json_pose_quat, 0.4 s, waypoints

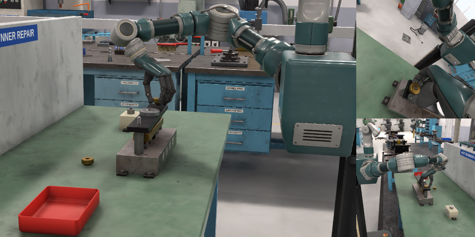R 462 -242 143, 0 1 -100, -100 6 0, 30, tips 16 25 125, 21 69 126, 3 70 125, -13 64 122, -27 66 109. Base. Camera 173 1201 450, 15 -96 -24, -99 -16 2
{"arm": {"position": [0.462, -0.242, 0.143], "rotation": [0.006, -0.686, 0.728, 0.004], "gripper": 0.030, "thumb": [0.016, 0.025, 0.125], "index": [0.021, 0.069, 0.126], "middle": [0.003, 0.070, 0.125], "ring": [-0.013, 0.064, 0.122], "little": [-0.027, 0.066, 0.109]}, "base": [0.000, 0.000, 0.000]}

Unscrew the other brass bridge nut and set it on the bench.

{"arm": {"position": [0.460, -0.243, 0.143], "rotation": [0.001, -0.283, 0.959, 0.006], "gripper": 0.039, "thumb": [0.015, 0.020, 0.125], "index": [0.021, 0.074, 0.126], "middle": [0.003, 0.074, 0.125], "ring": [-0.013, 0.074, 0.122], "little": [-0.027, 0.076, 0.109]}, "base": [0.000, 0.000, -0.001]}
